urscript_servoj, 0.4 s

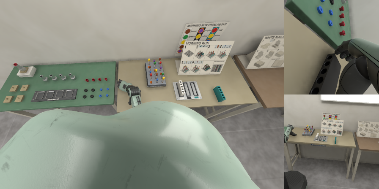R joints -39 -5 106 16 -56 -66, 449 344 25, 51 2 -86, -1 100 2, 115, tips 20 -28 138, 28 140 139, 5 141 140, -16 141 136. Torso joints 745. Base. Camera 86 27 853, 39 19 -90, 44 -90 0
servoj([-0.6751, -0.0861, 1.8507, 0.2840, -0.9760, -1.1451])
rq_move(0)
set_thumb([0.020, -0.028, 0.138])
set_index([0.028, 0.140, 0.139])
set_middle([0.005, 0.141, 0.140])
set_ring([-0.016, 0.141, 0.136])
set_torso([0.745])
set_base([0.000, 0.000, 0.0000])

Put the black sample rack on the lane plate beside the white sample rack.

servoj([-0.6744, -0.0871, 1.8337, 0.2897, -0.9572, -1.1531])
set_thumb([0.020, -0.025, 0.140])
set_index([0.028, 0.139, 0.140])
set_middle([0.005, 0.138, 0.142])
set_ring([-0.016, 0.139, 0.138])
